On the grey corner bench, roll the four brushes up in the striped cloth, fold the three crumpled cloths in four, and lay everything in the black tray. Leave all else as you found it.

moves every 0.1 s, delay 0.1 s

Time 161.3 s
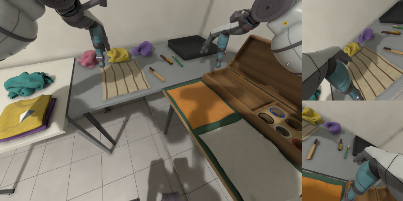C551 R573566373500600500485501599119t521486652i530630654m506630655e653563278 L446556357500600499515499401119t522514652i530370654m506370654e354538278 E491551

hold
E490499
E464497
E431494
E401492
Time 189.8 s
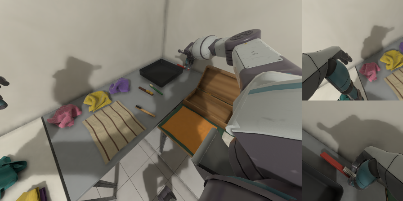C548 R594640491500600499566501576015t522540653i530577654m505574654e596545364 L372559310501600499570499429119t522514652i530370654m506370654e356568202 E455548

R500479500501500499500
R499480500
R497480499500499500500
R494480497
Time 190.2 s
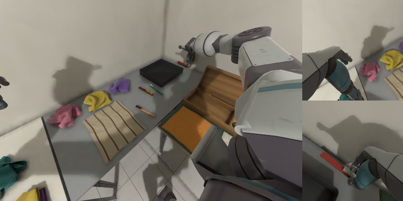C548 R594631491501600500565499576015t522540653i530577654m505574654e600542362 L372559310501600499570499429119t522514652i530370654m506370654e356568202 E455548

R492480495500499500500
R490481495500498500500
R489484495e506492497
R491487495
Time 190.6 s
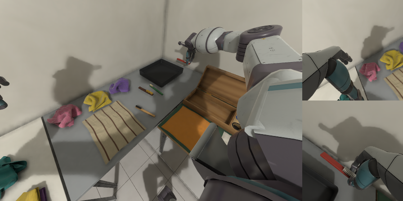C548 R590623489501600500563499577015t522540653i530577654m505574654e604540360 L372559310501600499570499429119t522514652i530370654m506370654e356568202 E455548

R492490496
R494493497499499500500
hold
hold
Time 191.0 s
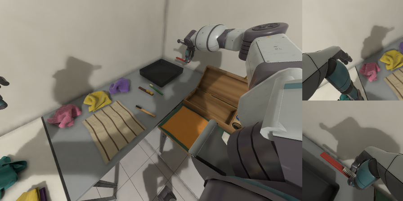C548 R587619487501600500563500578015t522540653i530577654m505574654e606538359 L372559310501600499570499429119t522514652i530370654m506370654e356568202 E455548

R500500500
hold
R499500499
R493499494500498500500 L501502499e499497496
R485497488500495500500 L503504497e497495491
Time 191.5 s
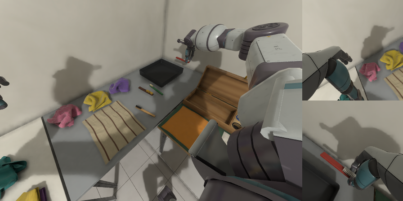C548 R587619487501600500563500578015t522540653i530577654m505574654e606538359 L372559310501600499570499429119t522514652i530370654m506370654e356568202 E455548

R476495480501493500500 L505507495501500501500e497495488
R471495473500491500500 L506509493e497496486
R467494472500490501500 L506509493501500501500e497496486
R467496472499489501500 L506510493501500501500e497496486
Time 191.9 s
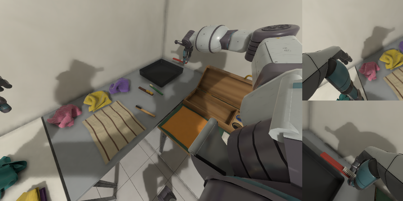C548 R578618479501600501555499584015t522540653i530577654m505574654e613538355 L374562308500600500571500429119t522514652i530370654m506370654e355566198 E455548

R466497472499489501500 L506510495e497496487
R465496472500490501500 L506509494501500500500e498496487
R466497471500490500500 L506509494501500501500e499500488
R467497471499489500500 L507510493501500501500e500504491
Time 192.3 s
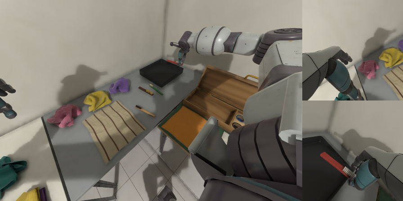C548 R563616467500600501541499591015t522540653i530577654m505574654e619539350 L377566305498600501571502429119t522514652i530370654m506370654e354564192 E455548

R467498471499489501500 L506510494501500501500
R467498471499490501500 L506510494
R467498471499490500500 L506509494501500501500
R468499471499489500500 L506510494
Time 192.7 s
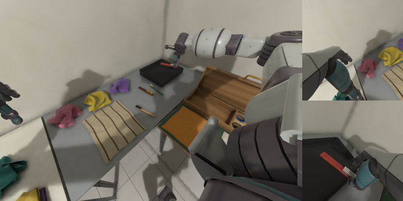C548 R549615455500600501527499596015t522540653i530577654m505574654e623540347 L379570303497600503571504429119t522514652i530370654m506370654e354566189 E455548

R468500470499489501500 L506510494501500500500
R468499470499490501500 L506509494501500501500
R467499471500490501500 L506509494501500501500
R468500471500490500500 L506510494
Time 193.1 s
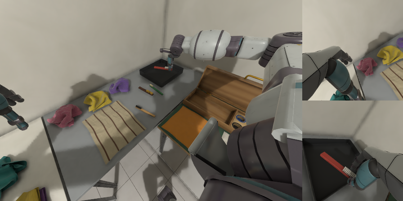C548 R534614441500600501510499600015t522540653i530577654m505574654e624541346 L382574300495600505570507429119t522514652i530370654m506370654e354569185 E455548

R468500470499489500500 L506510494501500501500
R468499470499489501500 L506510494
R469500470499490501500 L506509494
R470501469500490500500 L506509494
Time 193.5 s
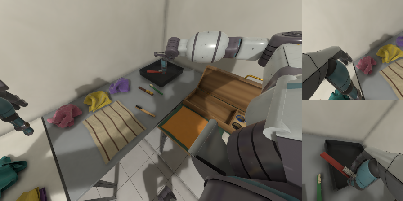C548 R522614429500600501496499600015t522540653i530577654m505574654e623541347 L385578298494600506570508429119t522514652i530370654m506370654e355571182 E455548

R469501469500490500500 L505509494
R469502470499490500500 L505510494499500499500
R469502470499489500500 L505509495
R469502469500489500500e490495509 L506509495
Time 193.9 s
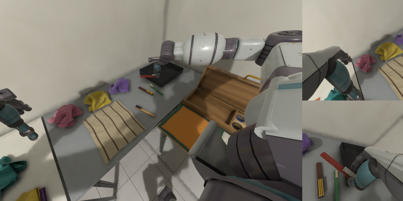C548 R507615415500600501479500598015t522540653i530577654m505574654e619540350 L387583295495600505570507429119t522514652i530370654m506370654e355574180 E455548

R469503469500490501500e488494510 L506509495499500499500
R469503469499490501500e486495510 L506509494
R470505469499490500500e485496511 L506511494
R469504470500490500500e482494512 L505509495499500499500
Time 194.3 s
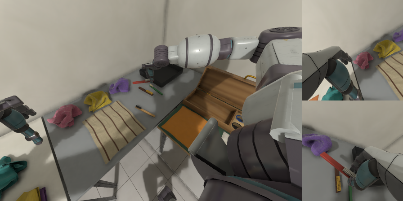C548 R495616403500600501466499594015t522540653i530577654m505574654e615538353 L389586293496600504571506429119t522514652i530370654m506370654e356575178 E455548

R469505470500490500500 L505509495
R469506469499489500500 L505509494
R469507469499489500500 L506509494499500499500
R469506469500490501500 L506508494
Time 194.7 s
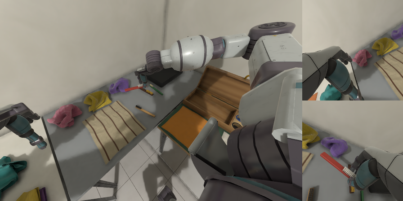C548 R482618390501600501452500588015t522540653i530577654m505574654e607536358 L392590290497600503571505429119t522514652i530370654m506370654e357577176 E455548

R469507469500490501500e475495513 L505509495e500500494
R470508469499490500500e474495513 L505509495499500499500
R470507469499490500500e471496513 L505508495e500501495
R470508469500490500500e470497513 L506509495e501506496
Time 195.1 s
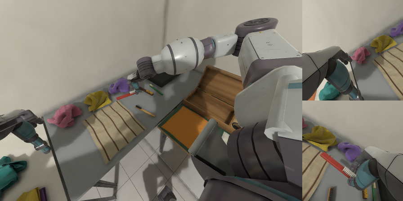C548 R469621377500600501440500580015t522540653i530577654m505574654e596535364 L394594288498600502571503429119t522514652i530370654m506370654e357578174 E455548

R470510469500489500500e469500512 L506511494499501499500
R469508469500489501500e467500511 L505507495
R470510468499490501500e466498511 L505509494499500499500
R471510468499490500500 L506510494
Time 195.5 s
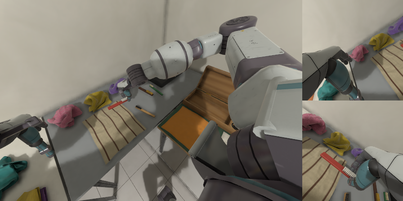C548 R456625364500600501428499569015t522540653i530577654m505574654e582535370 L396598286498600501570502429119t522514652i530370654m506370654e358579172 E455548

R473506473500491500500 L504505496500500499500
R478508477500492500500 L504507496
R484506482500494501500 L503506497
R488504487500496501500e485499503 L502503498
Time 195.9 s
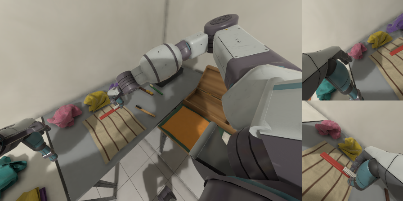C548 R445628352501600501419500559015t522540653i530577654m505574654e569535373 L399601283500600501570501429119t522514652i530370654m506370654e358581170 E455548

R494502493 L501501499
hold
hold
hold
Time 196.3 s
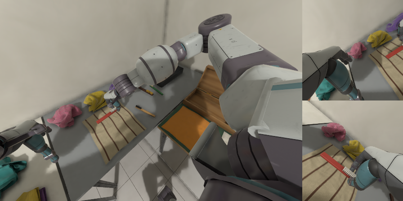C548 R442629348500600501417499556015t522540653i530577654m505574654e564534374 L399602283500600501570501429119t522514652i530370654m506370654e359581170 E455548

B496500500
B483500500
B467500500
L504497496500500500500 B455500500
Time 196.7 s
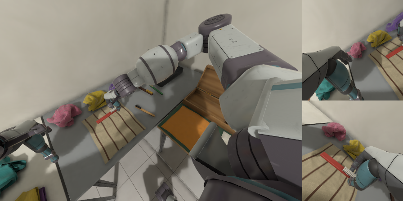C549 R442630348500600500417500556015t522540653i530577654m505574654e566534372 L399602282500600500570500429119t522514652i530370654m506370654e360581168 E455548

B451500501
B457500501
B471500500
B488500500
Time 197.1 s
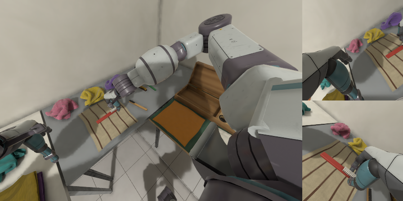C548 R441629349499600501417499556015t522540653i530577654m505574654e563535375 L399601283500600501570501429119t522514652i530370654m506370654e357581171 E455548

hold
R496503504
hold
hold
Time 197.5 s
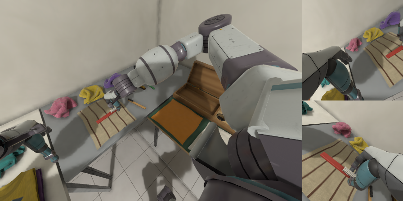C548 R442630348500600501417500556015t522540653i530577654m505574654e565534373 L399602283500600500570500429119t522514652i530370654m506370654e359581169 E455548

hold
hold
hold
hold
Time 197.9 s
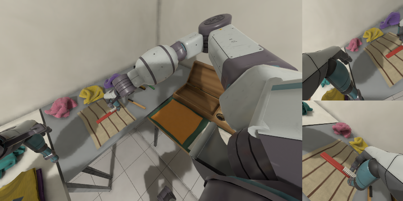C548 R441629348500600501417499556015t522540653i530577654m505574654e564534374 L399602283500600500570500429119t522514652i530370654m506370654e358581170 E455548

hold
hold
R500503499
R499508498
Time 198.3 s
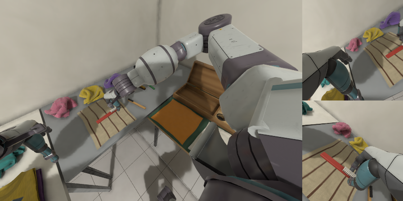C548 R441629348500600501417499556015t522540653i530577654m505574654e564534374 L399602283500600500570500429119t522514652i530370654m506370654e358581170 E455548

R498514498500501500500
R498517497
R499519496499501500500
R499518496e492508501
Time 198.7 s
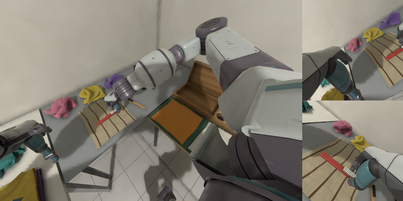C548 R441635347500600501418500557015t522540653i530577654m505574654e562537374 L399602283500600500570500429119t522514652i530370654m506370654e359581170 E455548

R499516497500501500500
R498514497
R499511498
R499507499
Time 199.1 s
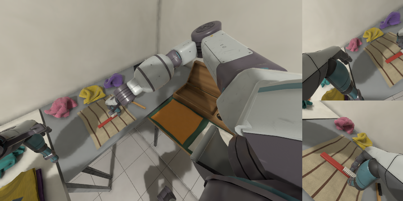C548 R440641346500600500419500558015t522540653i530577654m505574654e559541375 L399602283500600500570500429119t522514652i530370654m506370654e358581170 E455548

R500503499
hold
hold
hold
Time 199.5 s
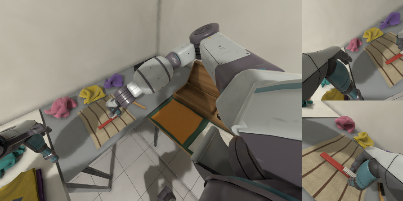C548 R440643345500600500419500558015t522540653i530577654m505574654e558542375 L399602283500600500570500429119t522514652i530370654m506370654e358581170 E455548

R500501501
R500504501499501500500
R500506500
R500506500
R499505501
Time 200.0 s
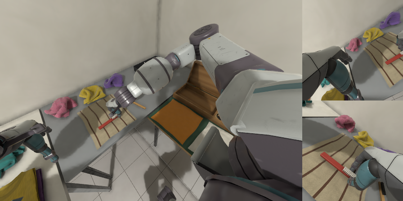C548 R440645345500600499419501559015t522540653i530577654m505574654e558543375 L399602283500600500570500429119t522514652i530370654m506370654e358581170 E455548

R499505501
R500504500
hold
hold
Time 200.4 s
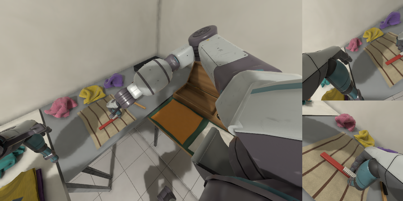C548 R440647346500600499419500559015t522540653i530577654m505574654e558544375 L399602283500600500570500429119t522514652i530370654m506370654e359581170 E455548

hold
R500500500t500506498i500496499m500498499
Rt501500500i500499500m500499500
Rt500499500i500501500m500501500
Ri500501500
Rt500500499i500501500m500502500
Rt500499500i500501500
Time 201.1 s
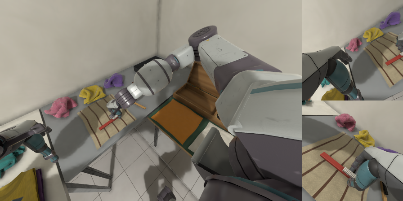C548 R440647346500600499419500559018t522538653i530579654m505575654e558544375 L399602283500600500570500429119t522514652i530370654m506370654e359581170 E455548

Rt500495500i500505500m500505500
Rt500492500i500509500m500510500
Rt500491500i500510500m500511500
Ri500506500
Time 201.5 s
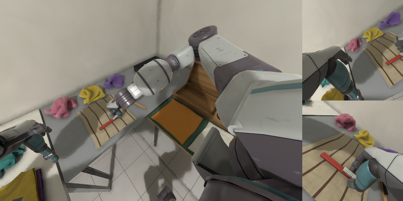C548 R440647346500600499419500559028t522534653i530584654m505581654e558544375 L399602283500600500570500429119t522514652i530370654m506370654e358581170 E455548

Ri500501500
hold
hold
hold
R500491501500501500500e500493500
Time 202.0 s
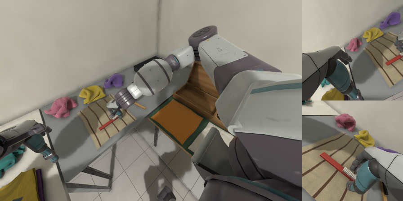C548 R440647346500600499419500559040t521528653i530589654m505588654e558544375 L399602283500600500570500429119t522514652i530370654m506370654e358581170 E455548

R499481502500503500500e500488500
R499472503501504500500e502485500
R499470504500506500500e504486500
R500475508500510500500e501489500
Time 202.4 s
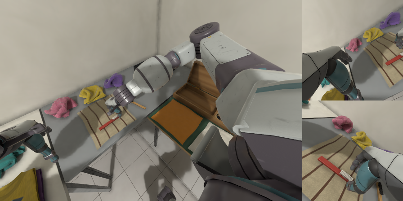C548 R440640346500600500421500562040t521528653i530588654m505588654e558541375 L399602283500600500570500429119t522514652i530370654m506370654e359581170 E455548

R501483512500514500500e497493500
R503488517500515499500
R505489521500516499500
R508490525500516500500
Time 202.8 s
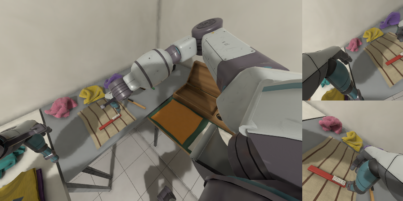C548 R440632351500600500434500575040t521528653i530588654m505588654e559537375 L399602283500600500570500429119t522514652i530370654m506370654e359581170 E455548

R510490528501516500500
R511491531501516499500e507495500
R511492534500516499500e505495499
R512494536500516500500e508495499
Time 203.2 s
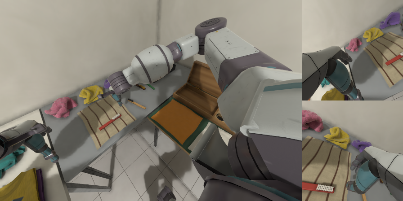C548 R444627363500600500453500588040t521528653i530588654m505588654e561536374 L399602283500600500570500429119t522514652i530370654m506370654e358581170 E455548

R512493537501516500500
R514496536501516499500
R513495536500516500500
R513498536500516500500e502498499
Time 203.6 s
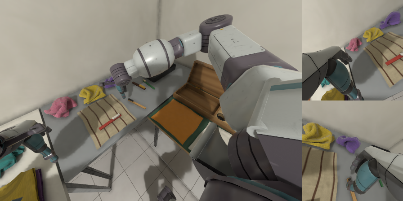C548 R450624378500600500476500597040t521528653i530588654m505588654e565535374 L399601283500600500570500429119t522514652i530370654m506370654e358581170 E455548

R512499535500517500500
R509499533501516500500
R510502530501516499500
R509501531501516499500
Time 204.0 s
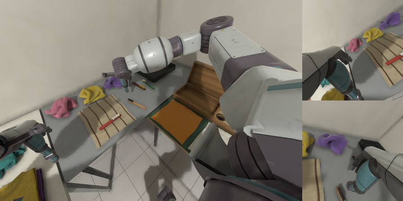C548 R455625393499600499500501600040t521528653i530588654m505588654e565536374 L399602283500600500570500429119t522514652i530370654m506370654e358581170 E455548

R509504531500516499500e490499502
R508507530500516500500
R508508530501516500500
R508509531501516500500
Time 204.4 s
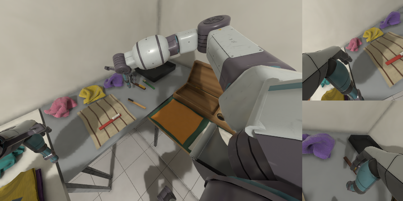C548 R459625406500600499523501597040t521528653i530588654m505588654e562535374 L399601282500600500570500429119t522514652i530370654m506370654e359581170 E455548

R509512531500516499500
R509513532500516500500e486506501
R508514531501516500500e484505501
R507513528501514500500e484506501
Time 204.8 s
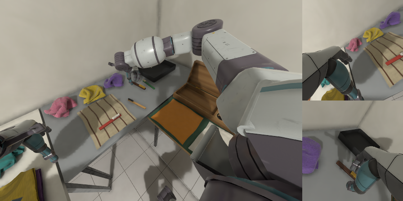C548 R463630420500600499546501589040t521528653i530588654m505588654e557539375 L399601283500600500570500429119t522514652i530370654m506370654e358581170 E455548

R506514522501512499500e485508501
R505508518501509500500
R503507512500506500500
R502503506
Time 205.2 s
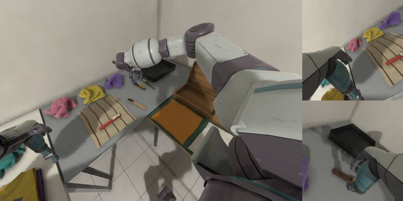C548 R465636430500600500561500579040t521528653i530588654m505588654e551542375 L399602283500600500570500429119t522514652i530370654m506370654e359581170 E455548

R501501502
R500500500501500500500
R500500500
hold
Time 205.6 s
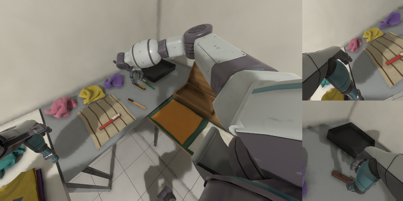C548 R466637432500600500563500577040t521528653i530588654m505588654e550542375 L399602283500600500570500429119t522514652i530370654m506370654e358581170 E455548

R500503500
R500507500
R499512500
R499514500
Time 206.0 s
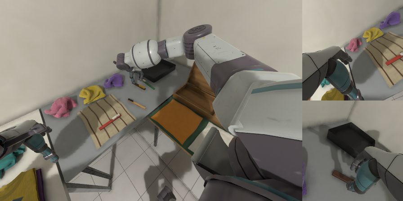C548 R466638432500600500563500577040t521528653i530588654m505588654e550543375 L399602283500600500570500429119t522514652i530370654m506370654e358581170 E455548

R500514500
R500512500
R500509500
R500506500
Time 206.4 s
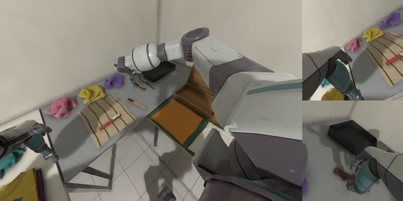C548 R466644432500600500563500577040t521528653i530588654m505588654e549546375 L399602283500600500570500429119t522514652i530370654m506370654e359581170 E455548

R500503500
hold
hold
hold
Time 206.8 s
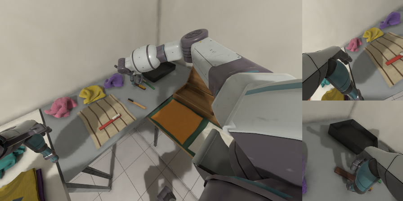C548 R466645432500600500563500577040t521528653i530588654m505588654e549547375 L399602283500600500570500429119t522514652i530370654m506370654e359581170 E455548

R500501500
R500502500e498498500
R499504500e497498500
R499503500
R501505500
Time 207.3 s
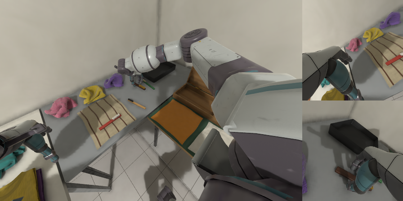C548 R465647432500600500563500577040t521528653i530588654m505588654e548547375 L399602283500600500570500429119t522514652i530370654m506370654e358581170 E455548

R501504501
R501504500
R500503500
R500504500
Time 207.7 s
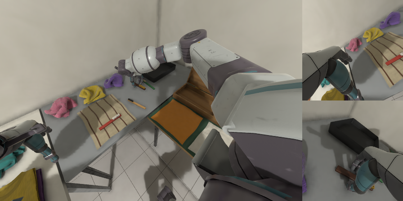C548 R466648432500600500563500577040t521528653i530588654m505588654e547547375 L399602283500600500570500429119t522514652i530370654m506370654e358581170 E455548

R500500500
hold
hold
hold
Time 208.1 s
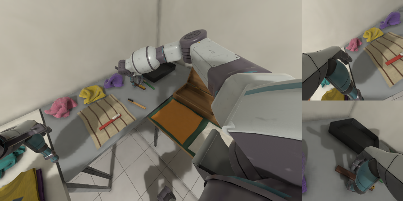C548 R466648432500600500563500577040t521528653i530588654m505588654e548548375 L399602283500600500570500429119t522514652i530370654m506370654e359581170 E455548

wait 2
Rt500503500i500498500m500497500
R499500500500500499500t500505500i500496500m500495500
Rt500505500i500496500
Rt500504500i500496500m500495500
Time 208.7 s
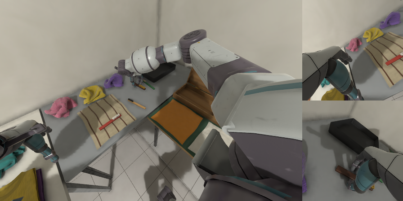C548 R465648432501600500563500577032t521532653i530585654m505584654e547548375 L399602283500600500570500429119t522514652i530370654m506370654e358581170 E455548

Rt500504500i500496500m500495500
Rt500504500i500496500m500495500
Rt500504500i500496500m500495500
Rt500504500i500496500m500495500
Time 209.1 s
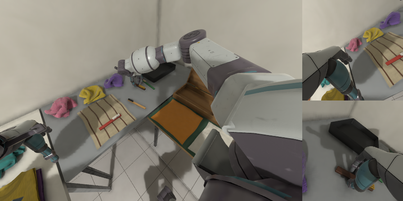C548 R465648432501600500563500577022t522536653i530580654m505578655e547548375 L399602283500600500570500429119t522514652i530370654m506370654e358581170 E455548

Rt500504500i500496500m500495500
Rt500499500i500496500m501500500
Ri500496500
Rt500502499i500501500m500498499
Rt500507499i500499500m500496499
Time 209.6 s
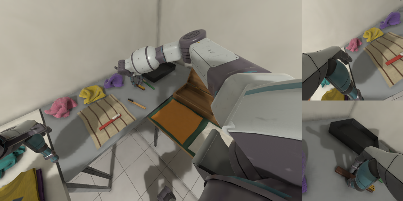C548 R465648432501600500563500577020t522536653i530576655m506576655e547548375 L399602283500600500570500429119t522514652i530370654m506370654e358581170 E455548

Rt500511498i500497499m500496499
Rt501512497i500494498m500496498
Rt501510497m500495498
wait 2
R501490500
R501480500
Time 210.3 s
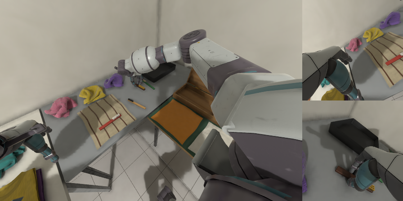C548 R465648432501600500563500577017t522538653i530576654m506575655e547548375 L399602283500600500570500429119t522514652i530370654m506370654e358581170 E455548

R500472501501499501500
R500471498500497501500e511486500
R498475493500492500500e512485500
R495481487500486500500
